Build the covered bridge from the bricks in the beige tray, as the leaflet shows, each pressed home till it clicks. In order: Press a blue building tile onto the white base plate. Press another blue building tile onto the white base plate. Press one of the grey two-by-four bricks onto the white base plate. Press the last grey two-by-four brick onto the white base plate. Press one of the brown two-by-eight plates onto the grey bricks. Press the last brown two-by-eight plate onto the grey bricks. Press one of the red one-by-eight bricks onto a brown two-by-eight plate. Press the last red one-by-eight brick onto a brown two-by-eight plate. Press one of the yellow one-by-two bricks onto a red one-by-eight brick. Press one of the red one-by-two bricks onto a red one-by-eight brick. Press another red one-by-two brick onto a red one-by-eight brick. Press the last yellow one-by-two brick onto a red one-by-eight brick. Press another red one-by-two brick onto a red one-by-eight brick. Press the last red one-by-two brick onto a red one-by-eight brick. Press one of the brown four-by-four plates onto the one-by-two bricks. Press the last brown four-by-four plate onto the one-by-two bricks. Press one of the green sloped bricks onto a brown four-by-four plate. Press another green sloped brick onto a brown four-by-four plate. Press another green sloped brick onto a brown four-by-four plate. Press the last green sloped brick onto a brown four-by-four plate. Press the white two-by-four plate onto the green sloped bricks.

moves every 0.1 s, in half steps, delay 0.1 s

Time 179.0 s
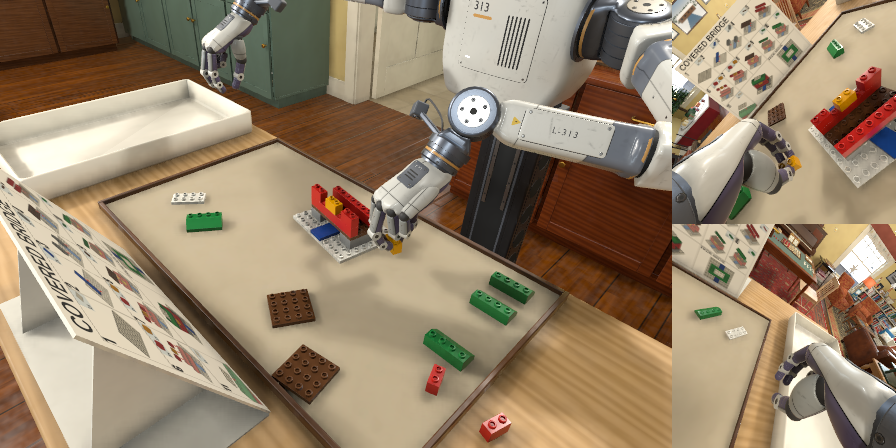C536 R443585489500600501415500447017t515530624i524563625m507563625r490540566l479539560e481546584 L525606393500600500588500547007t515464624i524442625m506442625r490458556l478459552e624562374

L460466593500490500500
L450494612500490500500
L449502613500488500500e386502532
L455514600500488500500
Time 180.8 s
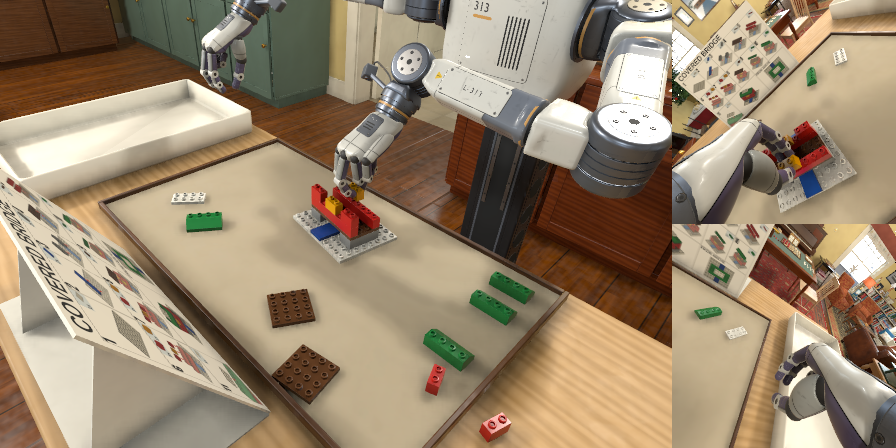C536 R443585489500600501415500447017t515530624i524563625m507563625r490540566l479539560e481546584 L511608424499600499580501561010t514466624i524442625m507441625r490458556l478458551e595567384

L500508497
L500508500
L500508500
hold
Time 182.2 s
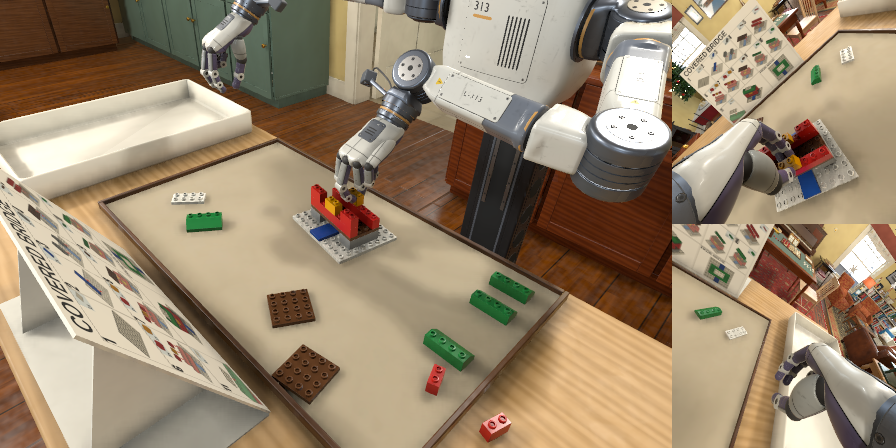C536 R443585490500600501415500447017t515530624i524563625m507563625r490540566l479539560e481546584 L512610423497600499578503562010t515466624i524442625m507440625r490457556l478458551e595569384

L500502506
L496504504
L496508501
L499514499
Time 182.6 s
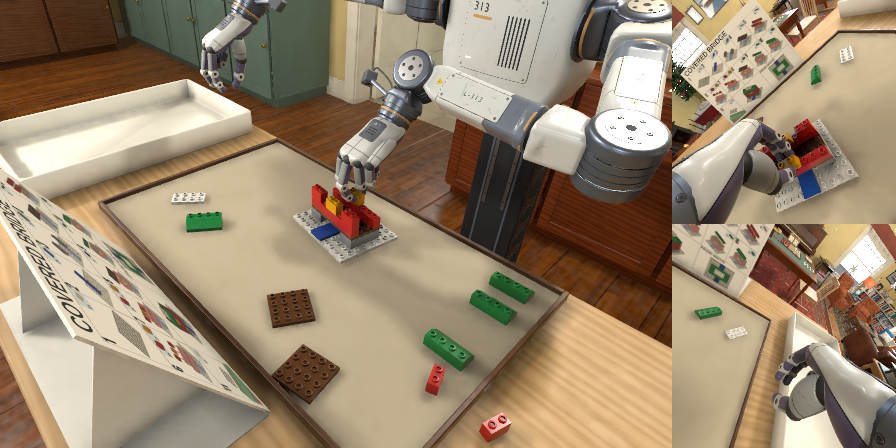C536 R443585489500600501415500447017t515530624i524563625m507563625r490540566l479539560e481546584 L511610424497600499578503562010t515467624i524442625m507441625r490457556l478458551e595569384

L500516497
L500518497
hold
hold
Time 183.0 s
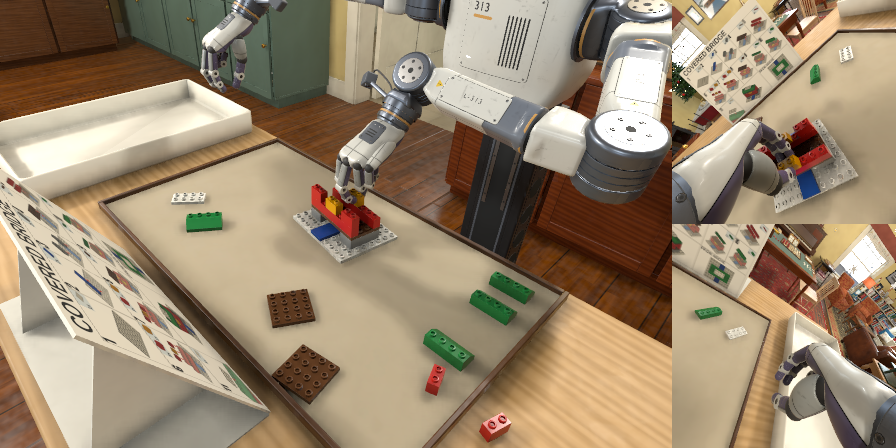C536 R443585490500600500415500447017t515530624i524563625m507563625r490540566l479539560e481546584 L511611424497600499578503562010t515467624i524442625m507441624r490457556l478458551e595569384

L499510499e499494499
L499506499e497494500
hold
hold
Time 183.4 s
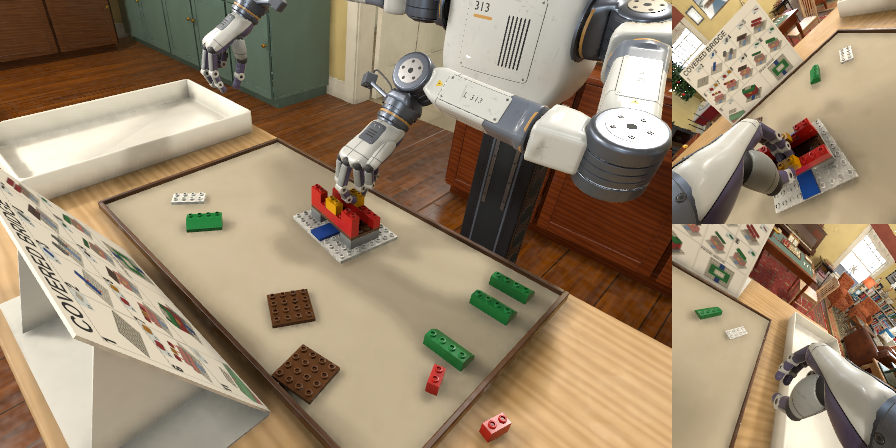C536 R443585490500600500415500447017t515530624i524563625m507563625r490540566l479539560e481546584 L511611424497600499578503562010t515467624i524442625m507441625r490457556l478458551e595568384

L500504500t503486496i498507497m500505498
L500502500t501495499i499502499m500502499
L499500499t500501500i500499500m500499500
L499498499t500503500i500497500m500497500
L500490500t500505500i500495500m500495500
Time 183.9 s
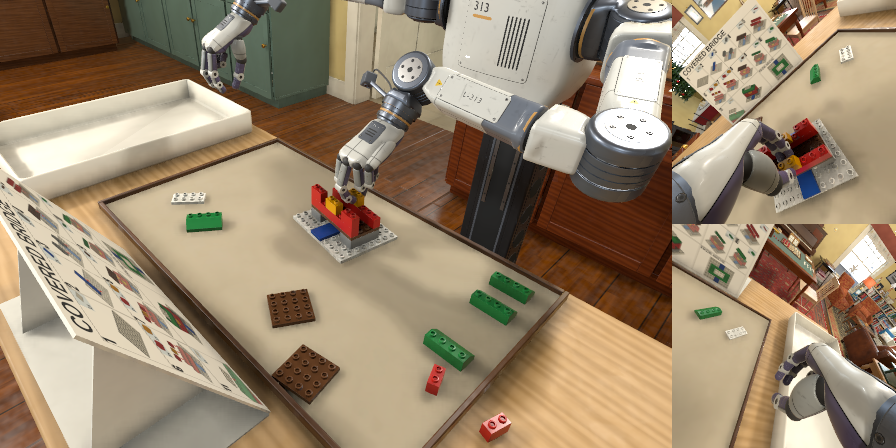C536 R443585489500600501415500447017t515530624i524563625m507563625r490540566l479539560e481546584 L511611424498600499578503562014t515469624i524440625m507440625r490457556l478458551e595568384

L500478500t500507500i500491500m500493500r500502504l501502502
L502466496t500504500i500493500r500501504l500501503
L504458486500502500500r500502507l501502506
L512466457500514500500
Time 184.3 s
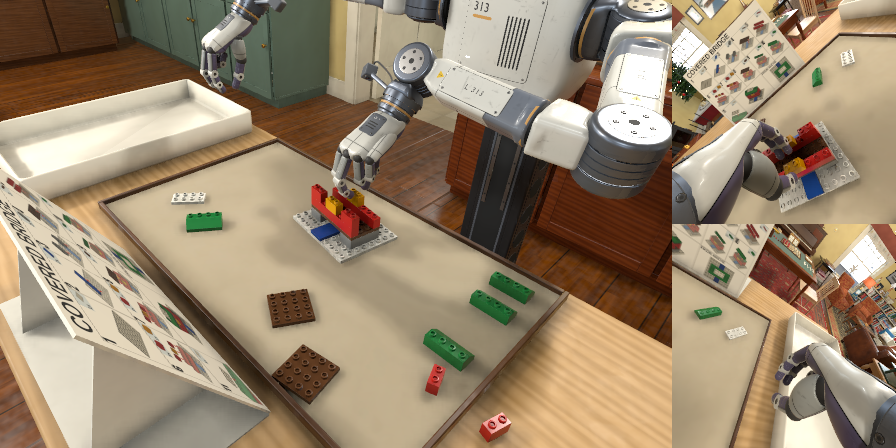C536 R443585489500600500415500447017t515530624i524563625m507563625r490540566l479539560e481546584 L512605423497600499578503562027t514475624i524432625m507433625r490459560l478460554e595566383

L521480425500526500500r500500503l500500502
L528494399500536500500r500500502l500500502e606480459
L533500390501540499500r500500502
L533504387501542499500l501501502
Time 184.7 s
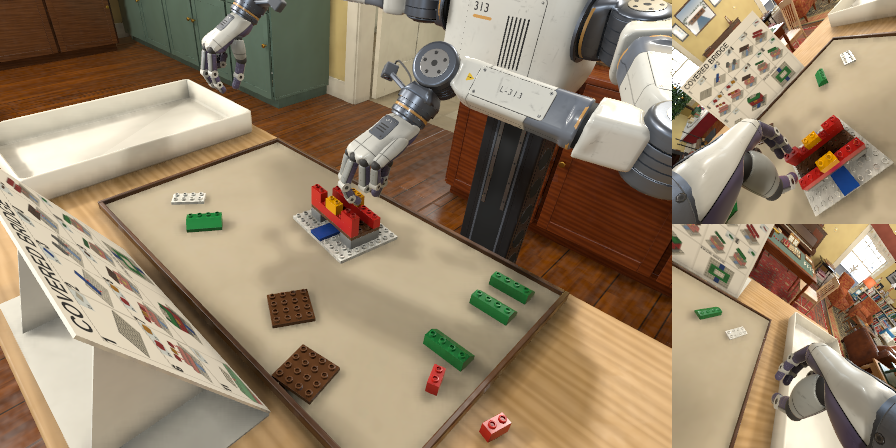C536 R443585489500600501415500447017t515530624i524563625m507563625r490540566l479539560e481546584 L516602406498600499590502544027t515475624i524432625m507433625r490459564l478461558e613562376

L533508387500542500500r500500502
L531514388500542500500l500500501
L531518388500542500500
L531518388500542500500
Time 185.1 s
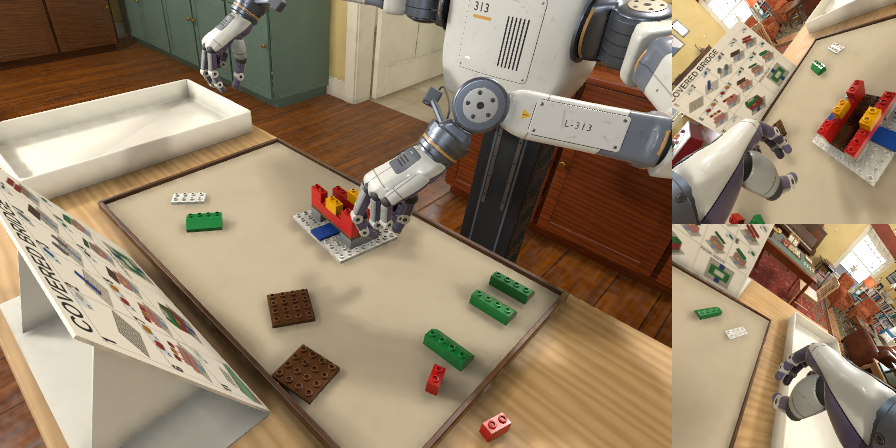C536 R443585489500600500415500447017t515530624i524563625m507563625r490540566l479539560e481546584 L523605384499600500599501517027t515475624i524432625m507433625r490459566l478461559e629561374

L531518388499542499500
L531518388499542499500
L531518388499542499500
L531518388500542500500e480506502
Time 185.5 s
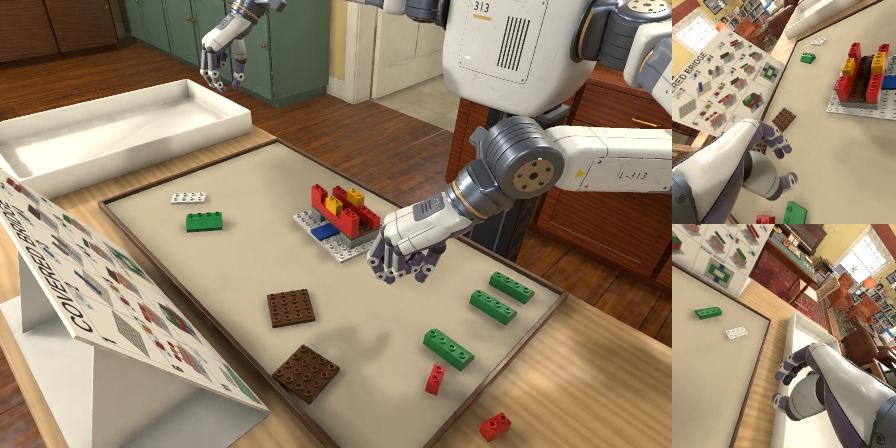C536 R443585489500600500415500447017t515530624i524563625m507563625r490540566l479539560e481546584 L529608361500600500599500489027t515475624i524432625m507433625r490459566l478461560e632562374

L530518390499542499500
L529520398497540500500
L524524413497536500500
L517530441500526500500
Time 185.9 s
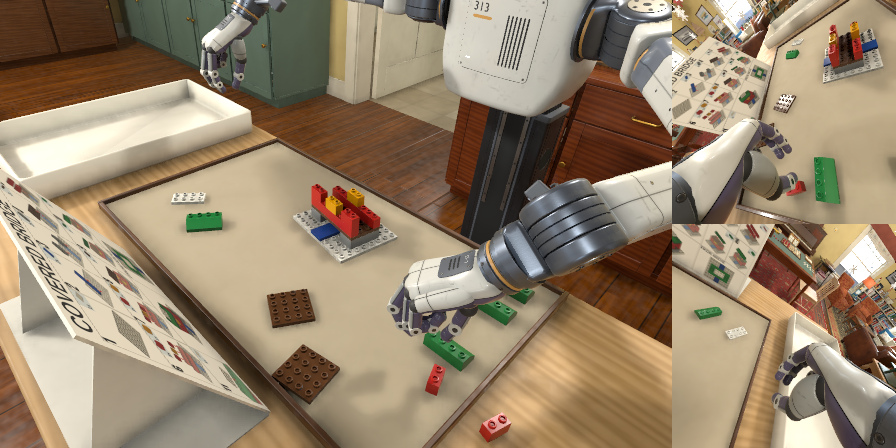C536 R443585489500600501415500447017t515530624i524563625m507563625r490540566l479539560e481546584 L535612342500600500593500463027t515475624i524432625m507433625r490459566l478461560e623564375

L507530469500516500500
R500500500 L503524489499508499500
L502514496
L501506499
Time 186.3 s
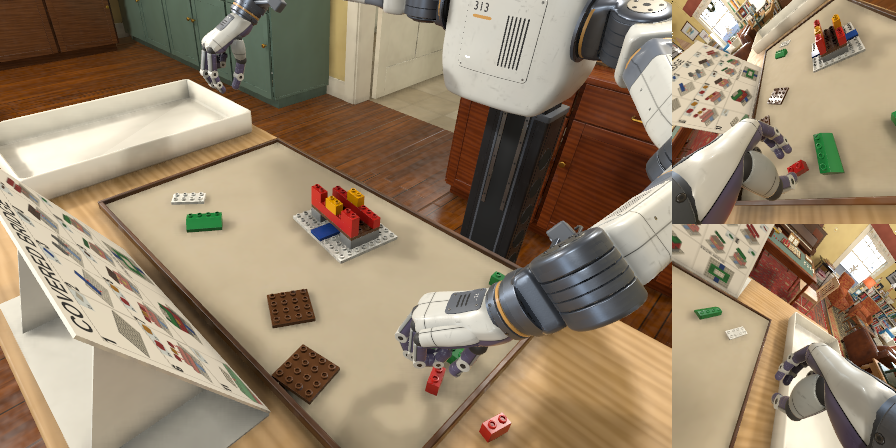C536 R443585489500600501415500447017t515530624i524563625m507563625r490540566l479539560e481546584 L536617338500600500590500456027t515475624i524432625m507433625r490459566l478461560e617565376

hold
hold
hold
L500510500
L501522499
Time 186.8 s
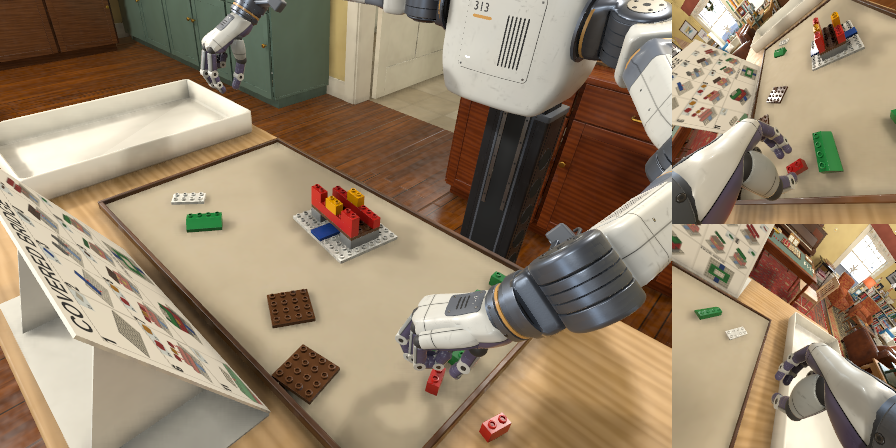C536 R443585489500600501415500447017t515530624i524563625m507563625r490540566l479539560e481546584 L536618337500600500590500456027t515475624i524432625m507433625r490459566l478461560e617565376

L501528499
L503524497
L501518499
L501512499
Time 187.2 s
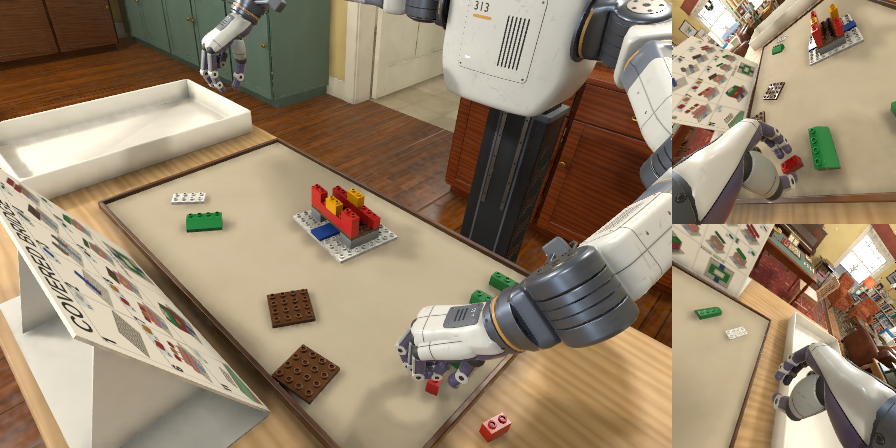C536 R443585489500600501415500447017t515530624i524563625m507563625r490540566l479539560e481546584 L536622337500600500590500456027t515475624i524432625m507433625r490459566l478461560e616567377

L500506500
hold
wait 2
Lt500495500i500504500m500504500
hold
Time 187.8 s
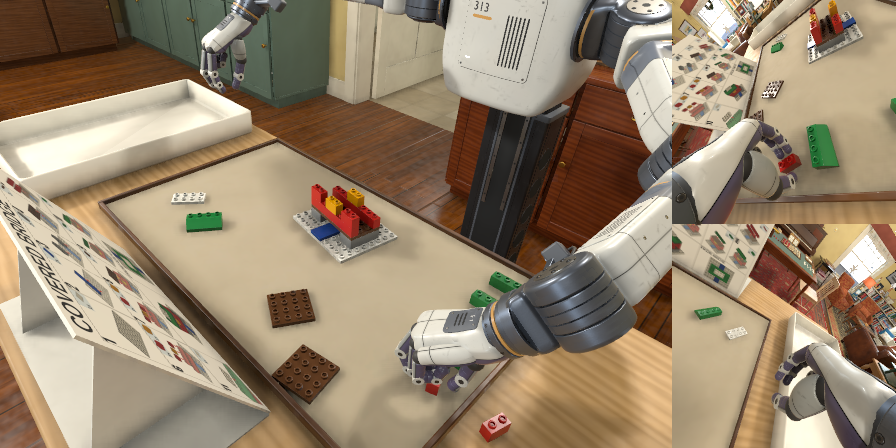C536 R443585489500600501415500447017t515530624i524563625m507563625r490540566l479539560e481546584 L536623337500600500590500456027t515474624i524432625m507433625r490459566l478461560e616568377

Lt500495500i500504500m500504500
Lt500496500i500504500m500504500
Lt500496500i500504500m500504500
Lt500496500i500504500m500504500
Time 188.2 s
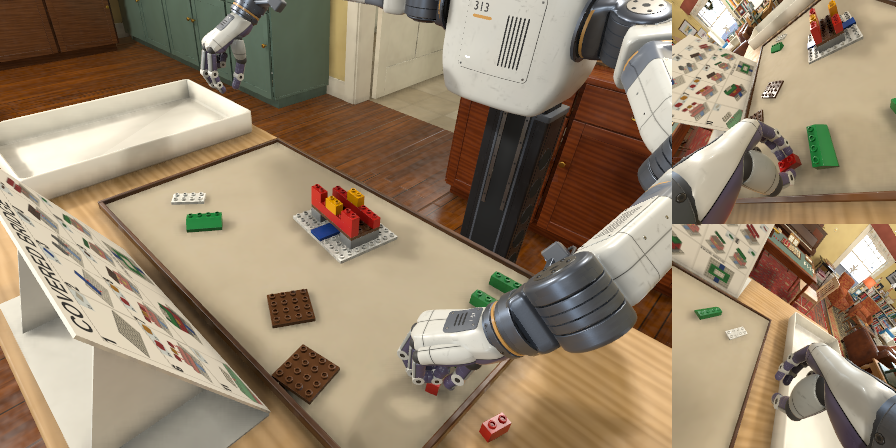C536 R443585489500600501415500447017t515530624i524563625m507563625r490540566l479539560e481546584 L536623337500600500590500456015t515468624i524438625m507438625r490459566l478461560e616568377

Lt500501500i500505500m500504500
Lt501497499i499501500m499501500
Lt501489496i499503498m499503498r500500498l501500498
Lt502482494i499505498m499505497r500500497
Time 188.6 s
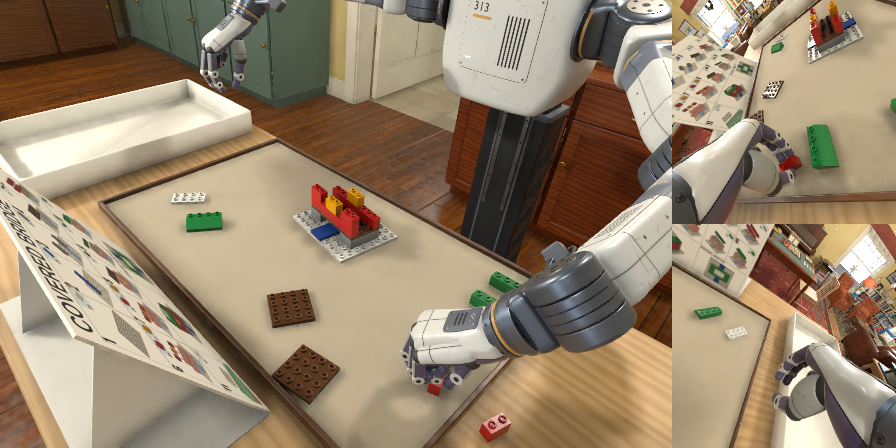C536 R443585489500600501415500447017t515530624i524563625m507563625r490540566l479539560e481546584 L536623337500600500590500456013t515468624i524440626m506440625r490459566l478461559e616568377

Lt502483494i499507497m500507496l501500497
Lt502485495m500507497r500500497
Li498508497r500500497l501500497
Lt501485495r500500497
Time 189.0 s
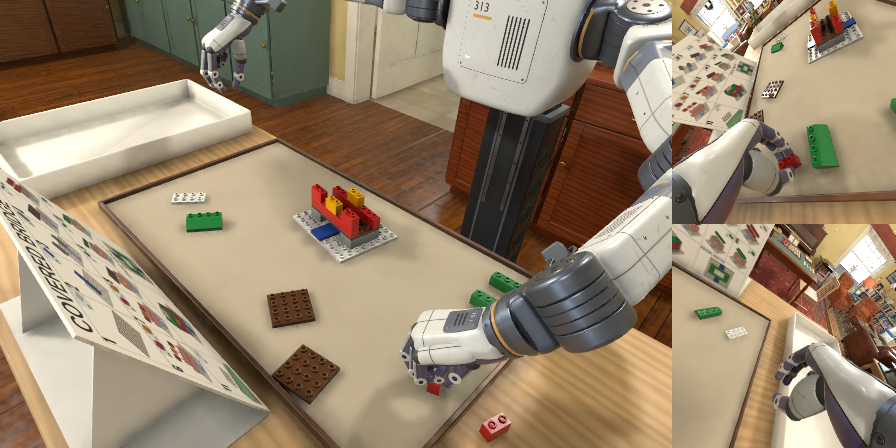C536 R443585489500600501415500447017t515530624i524563625m507563625r490540566l479539560e481546584 L536623337500600500590500456011t515466624i524440625m507440625r490459563l479461556e616568377

Lr500500497l500500498
L500498500r500500497l500500498
L500488500
L501472501r500499497l500499498
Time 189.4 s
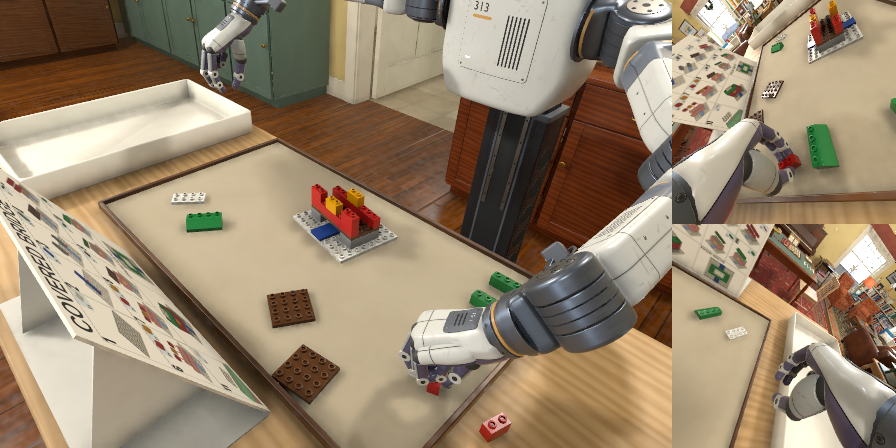C536 R443585489500600501415500447017t515530624i524563625m507563625r490540566l479539560e481546584 L536623337500600500590500456011t515466624i523440625m506440625r490460559l479461553e616567377

L500450508500492500500
L496436522500484500500e546472488
L487442555500472500500e567474488
L480458588500464500500r499499499l500499499
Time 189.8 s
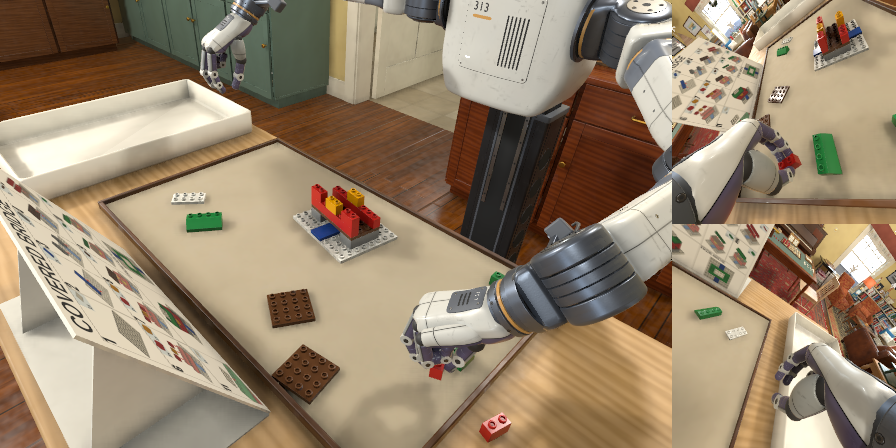C536 R443585489500600501415500447017t515530624i524563625m507563625r490540566l479539560e481546584 L536613340500600500593500463011t515466624i523440625m506440625r490459557l479460552e624563375

L476474611500460500500
L473478616501458501500
L473480616501458501500
L471480617501458501500
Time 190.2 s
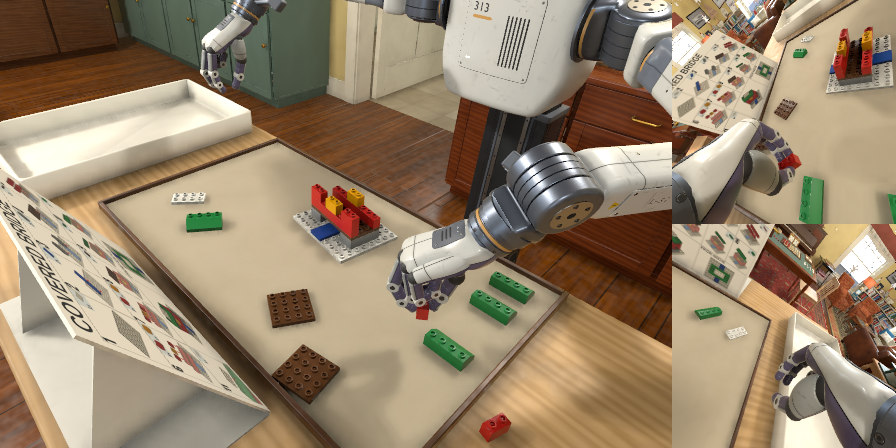C536 R443585489500600500415500447017t515530624i524563625m507563625r490540566l479539560e481546584 L531608361500600499599500489011t515466624i523440625m506440625r490458556l478459551e634560374

L471480615501458501500
L471480615501458501500e473482497
L473480613503458500500e453488499
L474480615501456499500
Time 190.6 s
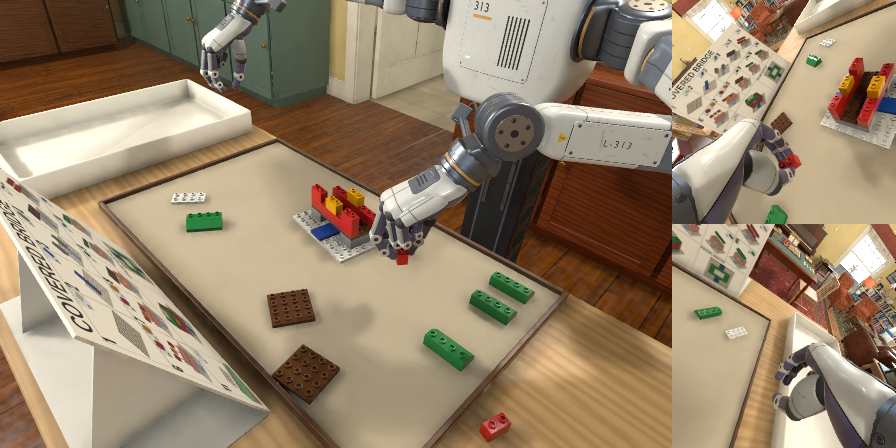C536 R443585489500600501415500447017t515530624i524563625m507563625r490540566l479539560e481546584 L526604383500600499598500517011t515466624i523440625m506440625r490458556l478459551e630558374

L473482613501456499500
L473486613500458500500
L475500601500462500500t501486496i500507498m499508497r500499499l500499500
L480516583500466500500
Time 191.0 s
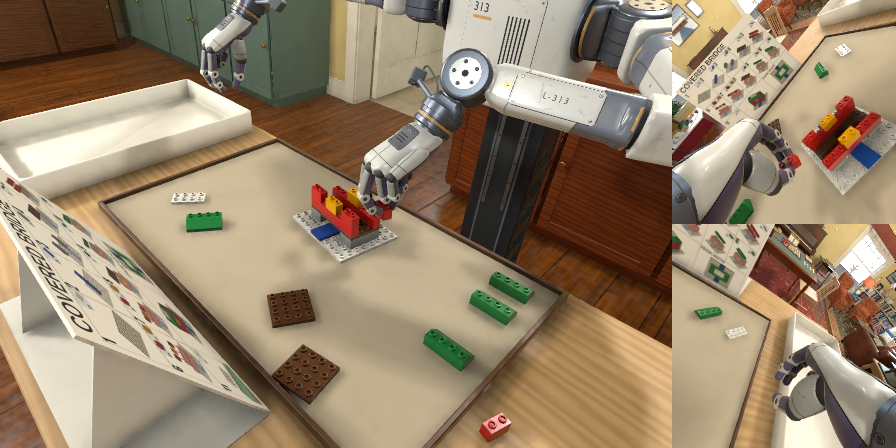C536 R443585489500600501415500447017t515530624i524563625m507563625r490540566l479539560e481546584 L521601406500600500590500544011t515466624i523440625m506440625r490458556l478459551e613559376

L489532550501476499500
L496538520501486499500e473514511
L501530501
L499514499
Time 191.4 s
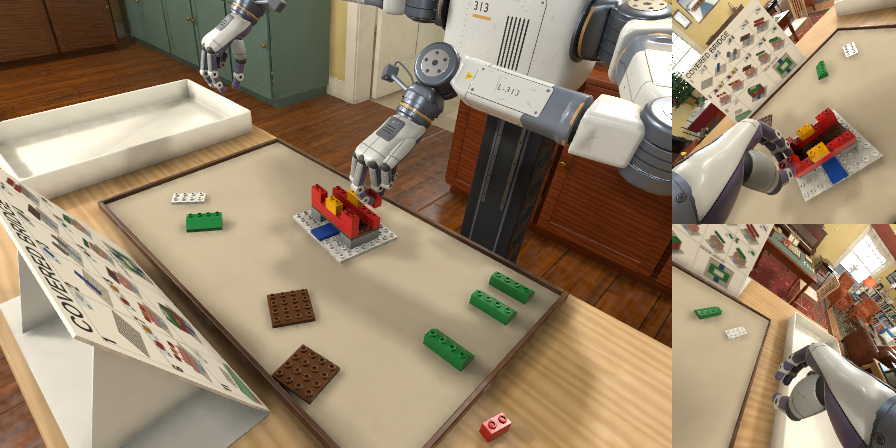C536 R443585489500600501415500447017t515530624i524563625m507563625r490540566l479539560e481546584 L519606414500600500582500557011t515466624i524440625m506440625r490457556l478458551e606562378

L500506500500500500500
hold
hold
hold
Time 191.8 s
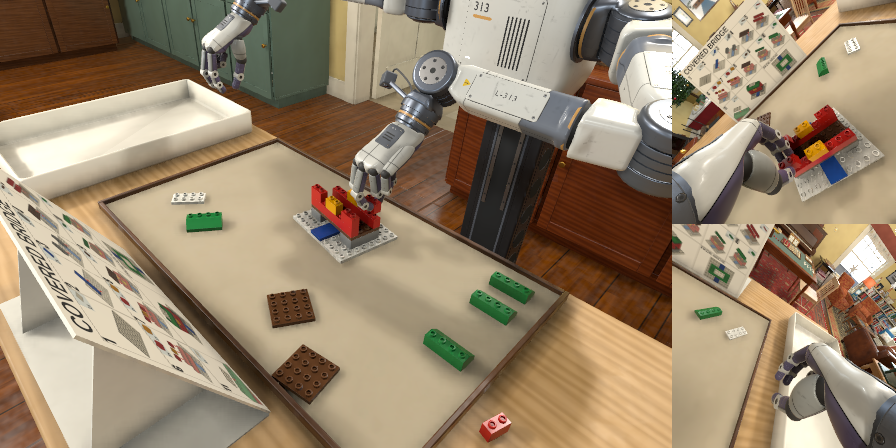C536 R443585489500600501415500447017t515530624i524563625m507563625r490540566l479539560e481546584 L519608414500600500582500557011t515466624i524440625m506440625r490457556l478458551e606562378

hold
L500500500
L500504500499500501500
L501508499
L503512500499500501500
L503512500499500501500
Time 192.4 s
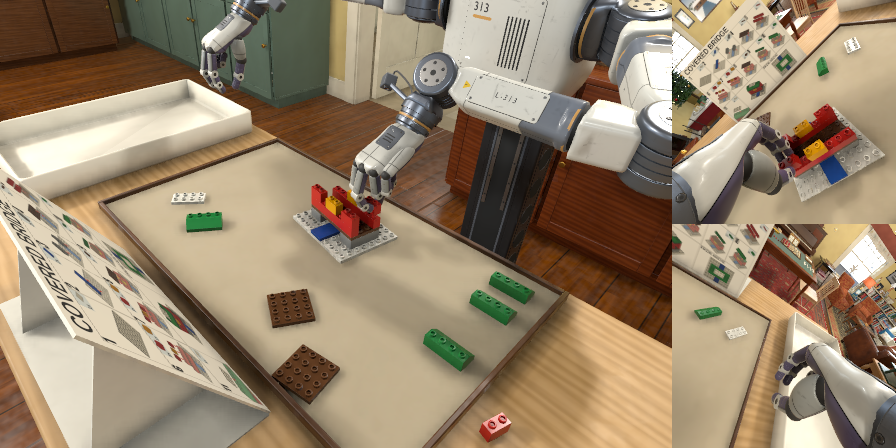C536 R443585489500600501415500447017t515530624i524563625m507563625r490540566l479539560e481546584 L519609414499600499582501557011t515466624i524440625m506440625r490457556l478458551e606563378

hold
hold
hold
hold
hold
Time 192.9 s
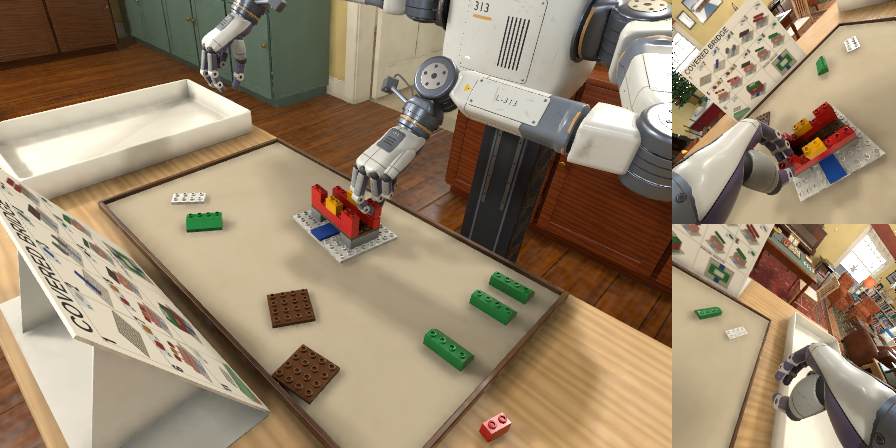C536 R443585489500600500415500447017t515530624i524563625m507563625r490540566l479539560e481546584 L519609414499600499582502557011t515466624i524440625m506440625r490457556l478458551e607564378

hold
L499504499
L499504496
L496502496
L495502494
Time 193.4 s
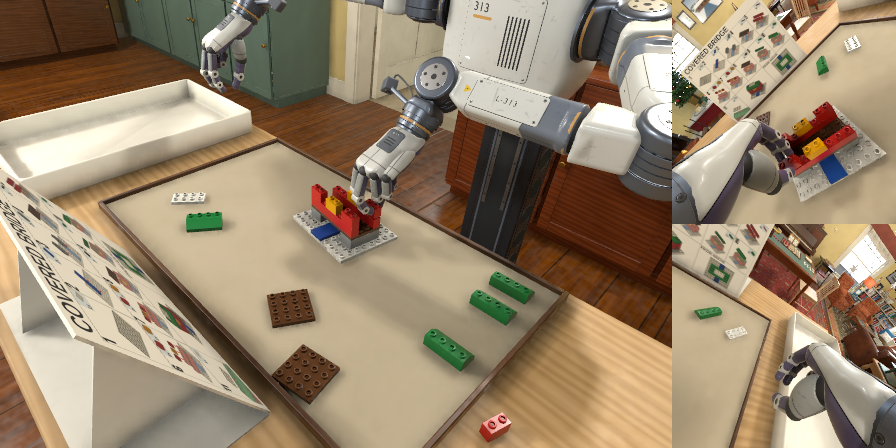C536 R443585489500600500415500447017t515530624i524563625m507563625r490540566l479539560e481546584 L519610414499600499582501557011t515466624i524440625m506440625r490457556l478458551e607564378

L499500496
L504502499
L507502502
L505502506
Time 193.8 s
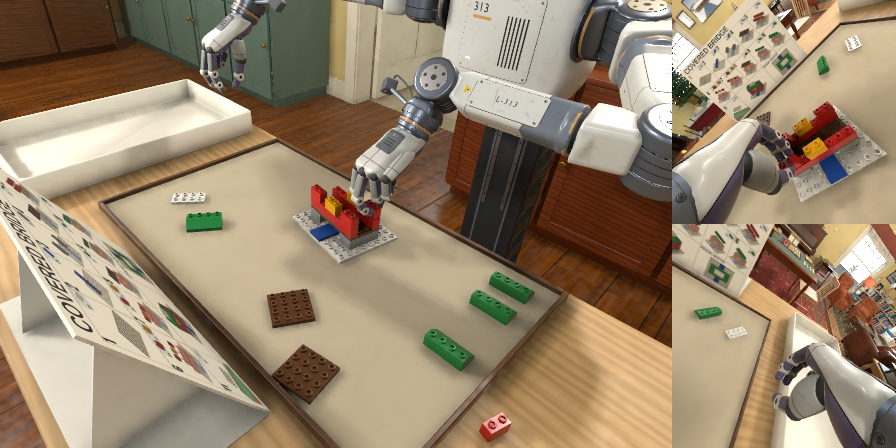C536 R443585489500600501415500447017t515530624i524563625m507563625r490540566l479539560e481546584 L519610414499600499582502557011t514466624i524440625m506440625r490457556l478458551e607564378

L500502506
L496502504
L494506500
L499512499
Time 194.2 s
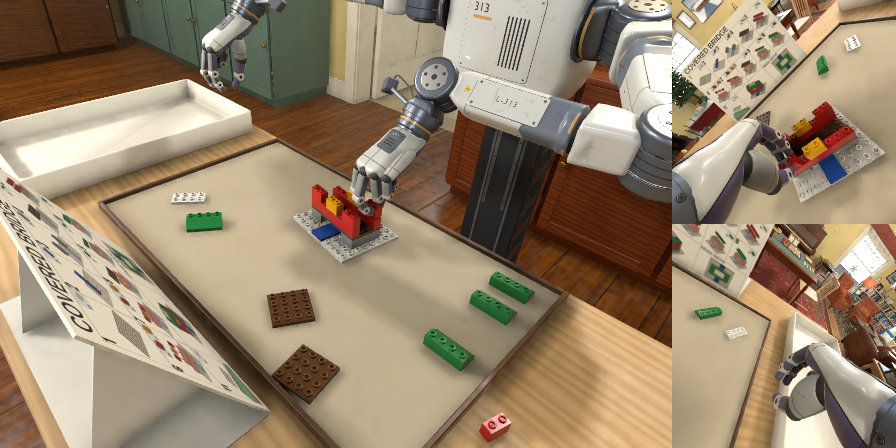C536 R443585489500600501415500447017t515530624i524563625m507563625r490540566l479539560e481546584 L519610414499600499582502557011t514466624i524440625m506441625r490457556l478458551e607564378

L500516497
L500516497
L499514499500500500500
hold
